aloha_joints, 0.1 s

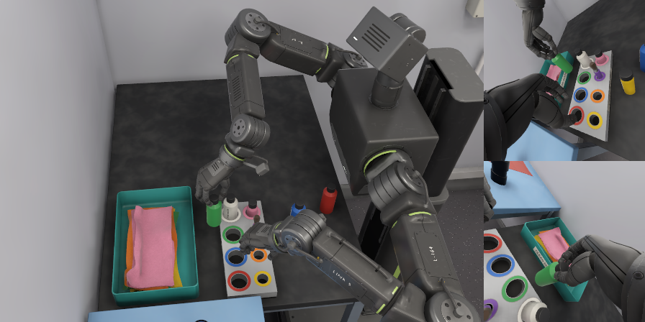R joints 117 7 -106 105 -105 64 -96, 464 108 170, 0 0 -100, 93 36 0, 16, tips 12 24 105, 17 52 106, 3 54 105, -11 47 102, -23 49 91. L joints 124 93 -114 139 96 -61 1, 366 251 152, 0 0 -100, -70 72 0, 32, tips 12 -17 104, 18 -61 105, 3 -62 105, -11 -62 102, -23 -64 92. Torso joints 609. Base. Camera 509 853 1107, -10 -68 -73, -99 12 3
[2.170, 1.618, -1.993, 2.421, 1.672, -1.058, 0.021, 0.40, 0.012, -0.017, 0.104, 0.018, -0.061, 0.105, 0.003, -0.062, 0.105, -0.011, -0.062, 0.102, -0.023, -0.064, 0.092, 2.040, 0.129, -1.845, 1.826, -1.836, 1.114, -1.677, 0.20, 0.012, 0.024, 0.105, 0.017, 0.052, 0.106, 0.003, 0.054, 0.105, -0.011, 0.047, 0.102, -0.023, 0.049, 0.091, 0.609, 0.000, 0.000, 0.000]

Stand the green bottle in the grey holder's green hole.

[2.170, 1.618, -1.993, 2.421, 1.672, -1.057, 0.020, 0.41, 0.012, -0.017, 0.104, 0.018, -0.062, 0.105, 0.003, -0.062, 0.105, -0.011, -0.062, 0.102, -0.024, -0.063, 0.092, 2.032, 0.097, -1.842, 1.872, -1.872, 1.118, -1.608, 0.01, 0.014, 0.039, 0.100, 0.017, 0.041, 0.102, 0.003, 0.049, 0.103, -0.011, 0.047, 0.102, -0.023, 0.049, 0.091, 0.609, 0.000, 0.000, 0.001]
